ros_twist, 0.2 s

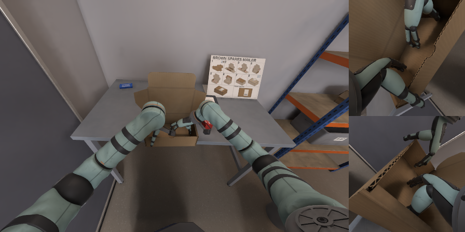R 528 -213 12, 13 -3 -99, 39 92 3, 81, tips 14 -7 102, 18 89 104, 4 90 105. L 511 -68 45, -12 25 -96, -90 37 21, 81, tips 13 10 103, 18 -89 104, 3 -90 105. Base. Head -18 33. Camera 177 -30 494, 68 -26 -69, -31 -95 6

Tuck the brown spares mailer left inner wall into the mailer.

right_twist: {linear: {x: 0.000, y: 0.000, z: 0.000}, angular: {x: 0.00, y: 0.00, z: 0.00}}
right_gripper: {position: 0.081}
right_thumb: {thumb_x: 0.000, thumb_y: 0.000, thumb_z: 0.000}
right_index: {index_x: 0.000, index_y: 0.000, index_z: 0.000}
right_middle: {middle_x: 0.000, middle_y: 0.000, middle_z: 0.000}
left_twist: {linear: {x: -0.034, y: 0.012, z: -0.029}, angular: {x: 0.40, y: 0.25, z: 0.19}}
left_gripper: {position: 0.081}
left_thumb: {thumb_x: 0.000, thumb_y: 0.000, thumb_z: 0.000}
left_index: {index_x: 0.000, index_y: 0.000, index_z: 0.000}
left_middle: {middle_x: 0.001, middle_y: -0.005, middle_z: 0.002}
cmd_vel: {linear: {x: 0.000, y: 0.000}, angular: {z: 0.00}}
head: {pan: 0.00, tilt: 0.00}
